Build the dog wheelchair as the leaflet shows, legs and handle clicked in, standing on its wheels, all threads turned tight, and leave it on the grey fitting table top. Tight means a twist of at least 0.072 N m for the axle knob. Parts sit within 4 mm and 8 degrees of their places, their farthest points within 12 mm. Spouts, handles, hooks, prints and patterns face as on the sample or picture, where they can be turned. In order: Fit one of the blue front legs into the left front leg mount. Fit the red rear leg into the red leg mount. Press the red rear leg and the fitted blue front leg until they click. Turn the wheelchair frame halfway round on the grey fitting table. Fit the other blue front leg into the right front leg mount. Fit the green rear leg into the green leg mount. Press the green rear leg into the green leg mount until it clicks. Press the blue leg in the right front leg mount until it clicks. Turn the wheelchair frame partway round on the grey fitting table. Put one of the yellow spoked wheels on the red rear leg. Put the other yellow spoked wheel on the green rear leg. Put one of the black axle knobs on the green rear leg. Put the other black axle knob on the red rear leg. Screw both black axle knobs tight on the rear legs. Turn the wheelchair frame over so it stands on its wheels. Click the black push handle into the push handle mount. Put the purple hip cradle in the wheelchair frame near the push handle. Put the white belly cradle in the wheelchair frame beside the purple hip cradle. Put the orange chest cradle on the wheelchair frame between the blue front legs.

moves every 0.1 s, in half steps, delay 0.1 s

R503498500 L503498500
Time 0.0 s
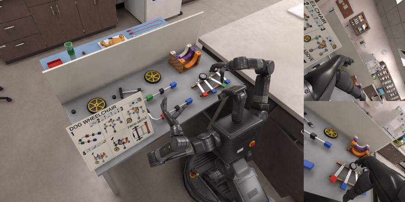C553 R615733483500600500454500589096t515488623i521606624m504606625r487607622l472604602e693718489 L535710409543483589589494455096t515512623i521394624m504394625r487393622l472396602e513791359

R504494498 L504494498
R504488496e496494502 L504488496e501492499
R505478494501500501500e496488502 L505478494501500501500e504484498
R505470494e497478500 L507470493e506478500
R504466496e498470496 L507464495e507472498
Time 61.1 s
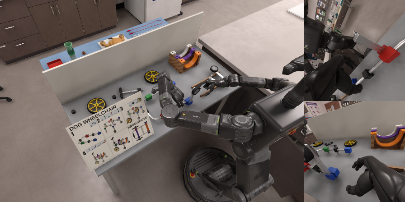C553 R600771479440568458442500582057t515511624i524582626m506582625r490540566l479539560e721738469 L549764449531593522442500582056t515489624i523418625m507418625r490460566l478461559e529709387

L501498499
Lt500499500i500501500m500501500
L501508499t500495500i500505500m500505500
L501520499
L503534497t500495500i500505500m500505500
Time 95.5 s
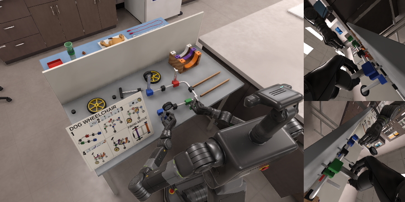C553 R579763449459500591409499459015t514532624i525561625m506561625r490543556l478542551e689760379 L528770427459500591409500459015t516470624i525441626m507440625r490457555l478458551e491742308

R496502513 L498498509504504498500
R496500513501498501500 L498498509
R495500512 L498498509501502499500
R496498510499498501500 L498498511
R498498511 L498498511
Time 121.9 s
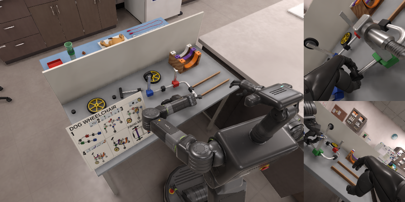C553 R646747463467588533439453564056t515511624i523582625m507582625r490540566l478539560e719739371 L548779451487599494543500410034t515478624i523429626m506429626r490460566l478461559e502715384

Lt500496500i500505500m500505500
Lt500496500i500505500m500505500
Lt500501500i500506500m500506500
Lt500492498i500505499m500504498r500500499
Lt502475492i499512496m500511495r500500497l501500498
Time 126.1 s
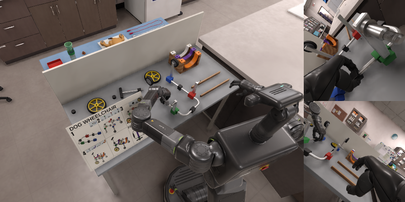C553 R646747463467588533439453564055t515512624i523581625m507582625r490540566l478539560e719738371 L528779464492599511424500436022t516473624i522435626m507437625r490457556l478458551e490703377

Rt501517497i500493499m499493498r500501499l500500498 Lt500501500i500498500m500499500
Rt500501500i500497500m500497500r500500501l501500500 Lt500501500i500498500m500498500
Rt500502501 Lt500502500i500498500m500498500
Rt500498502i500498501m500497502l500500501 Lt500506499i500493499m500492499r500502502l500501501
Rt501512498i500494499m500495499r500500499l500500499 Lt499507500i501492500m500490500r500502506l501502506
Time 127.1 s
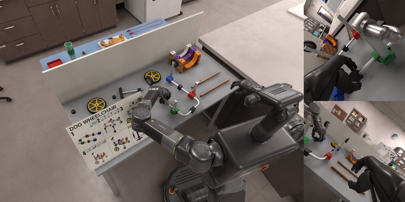C553 R646747463467588533439453564031t515524624i523570625m506570625r490540566l479539560e719738371 L528780464492599510423500436043t516482624i524425625m507424625r490460562l478460555e490703377

R500494497 L499472499r500500502l500500502
R500490497 L499452499
R499488499 L497436497501500499500
R499488499 L496420496507504498500l501500501
R498486496 L496408496514506497500e473460473
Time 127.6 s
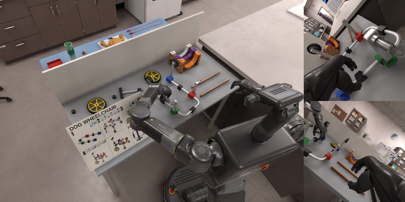C553 R646745463467588533439453564032t515523624i523570625m506570626r490540566l478539560e719738372 L528769464492599511423501436043t515482624i524425625m507424625r490460566l478460558e487696375

R498482496 L496398496520508496500e472456469
R500480497 L498394493522508496500l500501501
R499478499 L500390492527506497500
R499480499 L500394492528504499500
R500480497 L500392494528502499500e478468461
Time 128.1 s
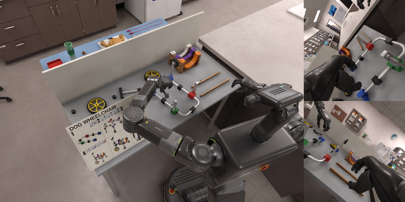C553 R646742463467588533439453564032t515523624i523570625m506570626r490540566l478539560e720737373 L528744464495595529420514442043t515482624i524425625m507424625r490460566l479461559e480688367

R500484497 L500394494526500502500e484458467
R499486499 L500398497524498503500e487460469
R500488500 L501402496521496503500e490464472
R500486500 L500412497519494503500e495470482
L500440497513496501500e498476487
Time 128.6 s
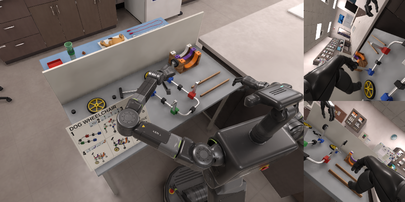C553 R646738463467588533439453564032t515523624i523570625m506570626r490540566l478539560e721735375 L528716463493586551420526446043t515482624i524425625m507424625r490460566l479461560e476678358

R499494499 L500464500508498500500e500486494
L500484500
hold
L499500499
hold
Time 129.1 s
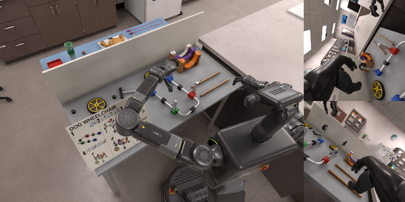C553 R646737463467588533439453564032t515523624i523570625m506570626r490540566l478539560e721735375 L528707464492582557421529446043t515482624i524425625m507424625r490460566l479461560e476675356

hold
hold
R501500499
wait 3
B501503503
B505512512
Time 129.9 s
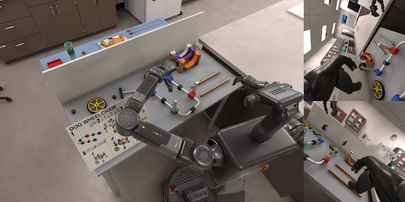C553 R646737463467588533439453564032t515523624i523570625m506570626r490540566l478539560e720735375 L528707464491582557421529446043t515482624i524425625m507424625r490460566l479461560e475675356

B511525526
B516538539
B519548548
B521554553
L496498499500500500500 B522555555
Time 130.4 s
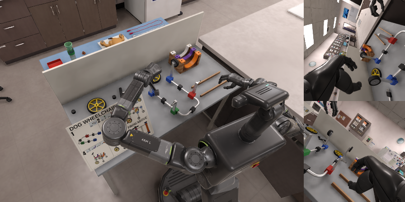C553 R617737467464588530432453557032t515523624i523570625m506570625r490540566l478539560e700735388 L500707455485582555427529438043t515482624i524425625m507424626r490460566l479461560e459675342

B520550550
B516541543
B512529531
B507516518
hold
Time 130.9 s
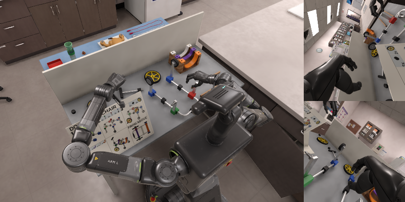C553 R567737467460589523423454544032t515523624i523570625m506570626r490540566l478539560e665735404 L453707435477582552439529427043t515482624i524425625m507424626r490460566l479461560e434674318

hold
hold
hold
hold
hold
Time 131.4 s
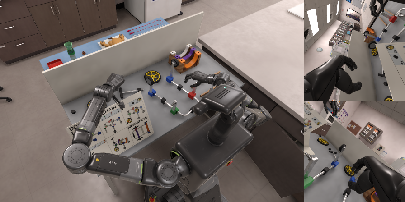C553 R567737468459588523423453544032t515523624i523570625m506570626r490540566l478539560e663735405 L453707435475582552439528426043t515482624i524425625m507424626r490460566l479461560e433675317

L497500497
hold
hold
hold
R488506510497502497500
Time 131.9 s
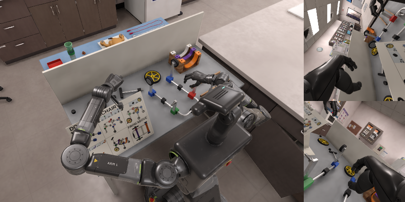C553 R566737468459588523423453544032t515523624i523570625m506570626r490540566l478539560e662735405 L452707435476582552439529426043t515482624i524425625m507424626r490460566l479461560e433675317

R471516525493506493500
R450526543487510488500
R433536558482514484500e429504584
R428544567484518482500e403522580
R423548567486518482500
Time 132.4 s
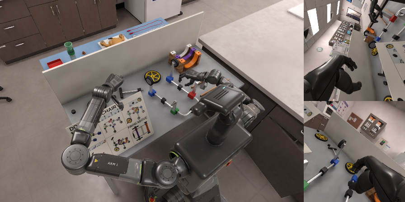C553 R557743476468593517423464553032t515523624i523570625m506570626r490540566l478539560e654734418 L452707435475582552439528426043t515482624i524425625m507424626r490460566l479461560e433674317

R424548563491518486500
R425546562497516489500
R427550563500516492500
R431548567501514496500
R434550570503514497500
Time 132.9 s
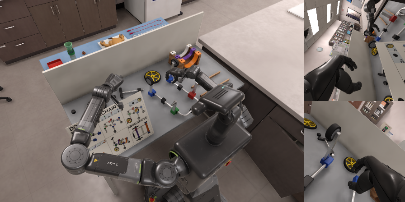C553 R537757494482598513429478567032t515523624i523570625m506570626r490540566l478539560e625740431 L452707435475582552439528426043t515482624i524425625m507424626r490460566l479461560e433675317

R437550572504514498500
R443548572504512501500
R452544570506512503500
R467532554506508503500
R480522536504506501500
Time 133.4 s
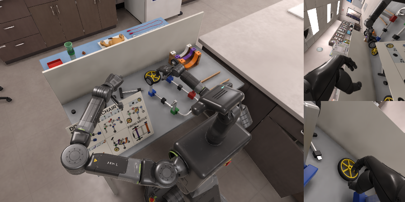C553 R521770513485598516437478574032t515523624i523570625m506570626r490540566l478539560e602740435 L452707435476582552439529426043t515482624i524425625m507424626r490460566l479461560e433675317

R492510517
R499502504
R501500499501500501500
hold
R500498497
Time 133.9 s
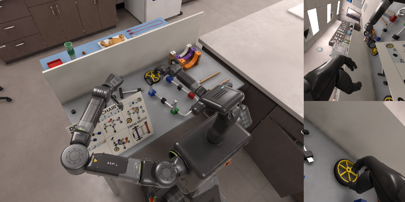C553 R519773519485597519439476575032t515523624i523570625m506570626r490540566l478539560e596738436 L452707435476582552439529426043t515482624i524425625m507424625r490460566l479461560e433675316

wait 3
R501496499
hold
hold
R501510499
R501526499
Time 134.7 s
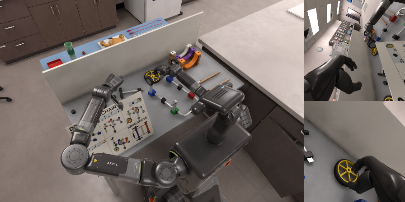C553 R518773519485597519439476575032t515523624i523570625m506570626r490540566l478539560e596738436 L452707435476582552439529426043t515482624i524425625m507424626r490460566l479461560e433675317

R501540499
R503544500
R504542498
R503534497
R500526497
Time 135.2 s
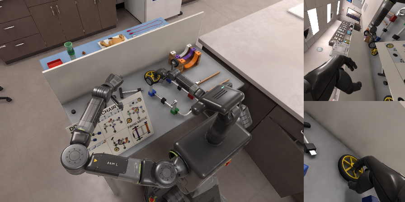C553 R519784519485597519439476575032t515523624i523570625m506570626r490540566l478539560e594740434 L452707435476582552439529426043t515482624i524425625m507424625r490460566l479461560e433675317

R500520497
R501512499
hold
hold
hold
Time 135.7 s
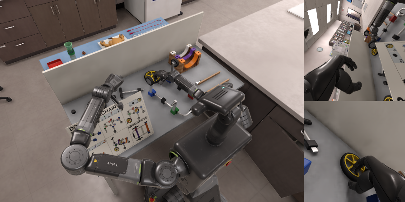C553 R518787519485597519439476575032t515524624i523570625m506570626r490540566l478539560e593740434 L452707434476582552439529426043t515482624i524425625m507424625r490460566l479461560e433675317

R503486500
R503468500
R503448500500502503500
R503438497
R503444497
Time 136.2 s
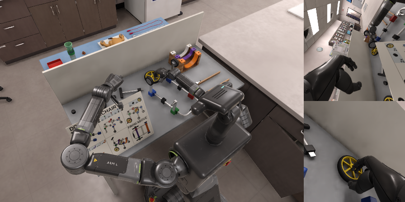C553 R518780519484597519439476576032t515523624i523570625m506570626r490540566l478539560e595740435 L452707435476582552439529426043t515482624i524425625m507424625r490460566l479461560e433675317

R501456499
R500476500
hold
hold
hold
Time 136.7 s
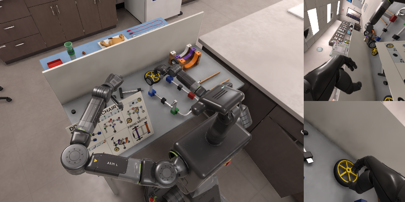C553 R518773519484597519440476576032t515523624i523570625m506570626r490540566l478539560e596738436 L452707435476582552439529426043t515482624i524425625m507424625r490460566l479461560e433675317

R501508499497498497500
R501522499493498493500
R500536500490498491500
R500544500488500489500
R500540500491500492500
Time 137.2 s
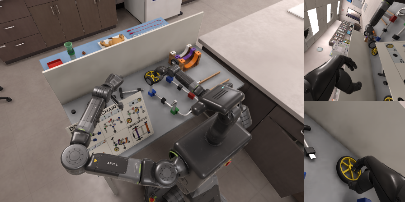C553 R519780519490599512437485577032t515523624i523570625m506570626r490540566l478539560e591736437 L452707435476582552439529426043t515482624i524425625m507424625r490460566l479461560e433675317

R500534497
R501528499
R503524497
R501510499500500500500
hold
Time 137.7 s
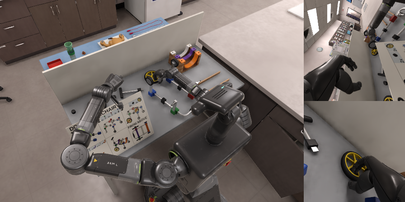C553 R518788519492599510437487577032t515523624i523570625m506570626r490540566l478539560e589736436 L452707435476582552439529426043t515482624i524425625m507424626r490460566l479461560e433675317

R501498499
hold
hold
hold
R504500498
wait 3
Rt500505500i500495500m500495500
hold
Rt500505500m500494500
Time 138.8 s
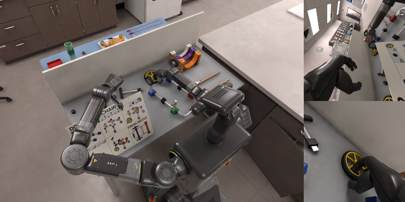C553 R519788519492599510437488577030t515524624i523570625m506569626r490540566l478539560e588736436 L452707435476582552439529426043t515482624i524425625m507424626r490460566l479461560e433675317

Rt500504500i500495500m500494500
Rt500504500i500495500m500494500
Rt500504500i500495500m500494500
Rt500504500i500495500m500494500
Rt500499500i500495500m500499499
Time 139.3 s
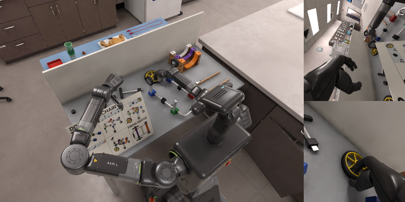C553 R519788519492599510437488577015t515531624i523562625m506560626r490540566l478539560e588736436 L452707435476582552439529426043t515482624i524425625m507424626r490460566l479461560e433675317

Ri500495500
Rt500507498i500498499m500495498l500500499
Rt501517495i499495497m499491497r501500497l501500497
Rt502526491i498491496m499488495
Rt503526491i498490496m499488494
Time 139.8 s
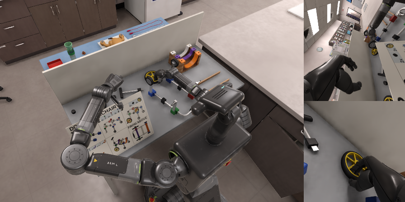C553 R519788519492599510437488577012t515531624i524559625m506558626r490540565l479539558e588736436 L452707435476582552439529426043t515482624i524425625m507424626r490460566l479461560e433675317

Rm499487494r500500497l501500497
Rt502524491i498489496
Rr500500497
Rr500500497l500500498
R503488500
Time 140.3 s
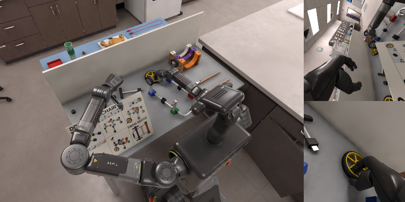C553 R519788519492599510437488577011t515533624i523559625m506558625r491540561l479539555e588736436 L452707435476582552439529426043t515482624i524425625m507424626r490460566l479461560e433675317

R503470500r500500497l500500498
R503448497
R501430496503498503500
R500414494503498508500t502523491r499501499l500501499
R500402492505498515500
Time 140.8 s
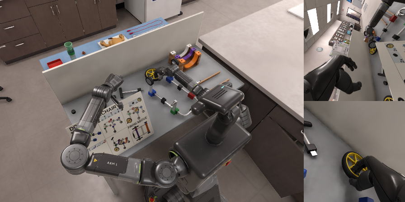C553 R519779519492599510437487576011t515533624i523559625m506558626r491539558l479539553e591735437 L452707435476582552439529426043t515482624i524425625m507424626r490460566l479461560e433675317

R498394487507498520500
R499392489505496524500r500502499l500501499
R504388487507494528500
R512392487507494531500e540496504
R522398485507494534500
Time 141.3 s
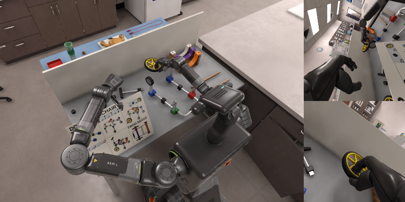C553 R518751516473595515438471573011t515533624i523559625m506558626r490541557l478541551e599735439 L452707435476582552439529426043t515482624i524425625m507424625r490460566l479461560e433675316

R533404484507492536500m500486493r499501499l500501500
R544422481506490535500
R557434482503488535500
R571452478500486535500
R584464476499484537500
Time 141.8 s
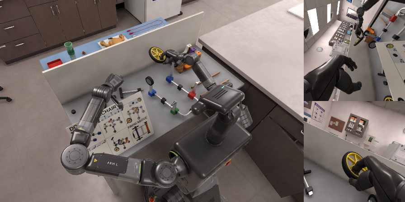C553 R526728512444581516446449567011t516533624i523559625m507558626r489543556l478542551e614737437 L452707435476582552439529426043t515482624i524425625m507424626r490460566l479461560e433675317

R596478474496484534500
R603488472490482532500
R608496471486480528500
R608502471483480525500t500523492
R606506472480480522500
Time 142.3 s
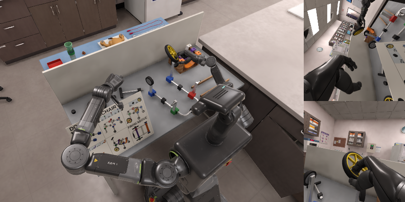C553 R551722505421561501453438563011t516533624i523559625m507557625r489543556l478542551e631741428 L452707435476582552439529426043t515482624i524425625m507424626r490460566l479461560e433675317

R603510472474480520500
R599514474471480517500
R592516476469482513500
R585520478467482510500
R580526481465482509500
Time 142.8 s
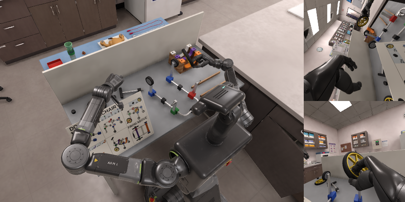C553 R578724498413544476453445569011t516532625i523559625m507557625r489543556l478542551e640741422 L452707435476582552439529426043t515482624i524425625m507424625r490460566l479461560e433675317

R571532481464484507500
R563534481463486505500
R557538482463488505500t499524491i499489496m499488494
R552542482465488503500
R546550479463490502500
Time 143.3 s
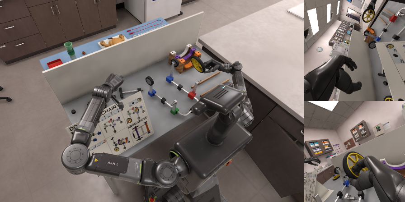C553 R598733493416524451446468578011t516532625i523559625m507557625r489543556l478542551e646737422 L452707435476582552439528426043t515482624i524425625m507424625r490460566l479461560e433675317

R540554477463490502500
R537560474465490500500
R534558474467492500500
R526550478473494500500
R517536481479496500500
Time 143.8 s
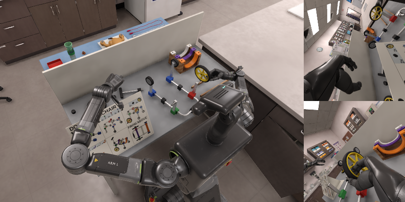C553 R608746488420507440440491579011t516532625i524559625m508557625r489543556l478542551e646736423 L452707435475582552439528426043t515482624i524425625m507424626r490460566l479461560e433675317

R509520487487498499500
R504508493
hold
hold
R499496499
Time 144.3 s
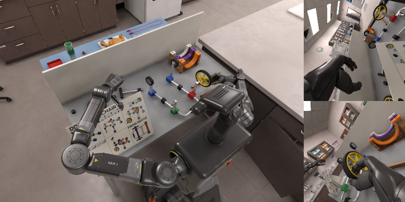C553 R611752485421500439439500579011t516532625i524559625m508557625r489543556l478542551e645736423 L452707435475582552439528426043t515482624i524425625m507424626r490460566l479461560e433675317

hold
R494494495501498501500
R487492488501496501500
R482490484500494500500
R481490483500494500500
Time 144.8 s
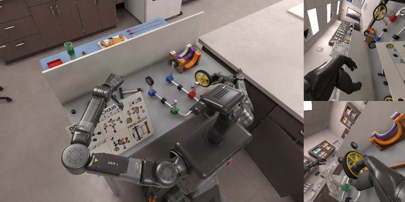C553 R609751484422500437437499578011t516532625i524559625m508557625r489543556l478542551e645737423 L452707435475582552439528426043t515482624i524425625m507424626r490460566l479461560e433675317

R482492484
R482494484
R485494484
R487496485
R487498485
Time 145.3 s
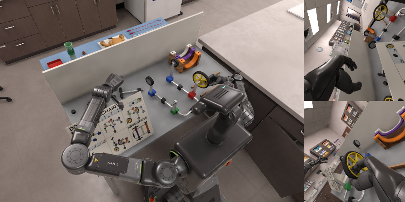C553 R605750480424500435435499576011t516532625i524559625m508557625r489543556l478542551e647740418 L452707435475582552439528426043t515482624i524425625m507424626r490460566l479461560e433675317

R487498485
R487498485i499490497
R487496485
R487496485e508504485
R487496485
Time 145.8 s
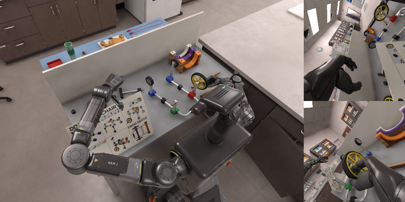C553 R602750477424500435435499576011t516532625i524559626m508557625r489543556l478542551e647743414 L452707435475582552439528426043t515482624i524425625m507424625r490460566l479461560e433675317

R490498488
hold
R498496496
hold
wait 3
R496496496
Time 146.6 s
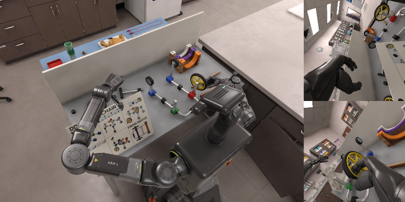C553 R600750475424500436436500576011t516532625i525559626m508557625r489543556l478542551e649744411 L452707435475582552439528426043t515482624i524425625m507424625r490460566l479461560e433675317

hold
hold
hold
R497496497500498500500t499512496i499495498m499494497
Rt500501500i500499500m500499500
Rt500499500i500501500m500501500
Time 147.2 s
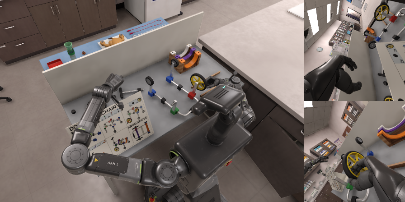C553 R600750475424500435435500576012t517531625i524559625m508557625r489543556l478542551e648744411 L452707435475582552439528426043t515482624i524425625m507424626r490460566l479461560e433674317

R500498497t500499500i500502500m500502500
Rt499499500i500503500m500503500
Rt499498500i500503500m500503500
Rt499493499i500509500m500510500r500500503l501498502
Ri499509500m499511500r500499504l500499502
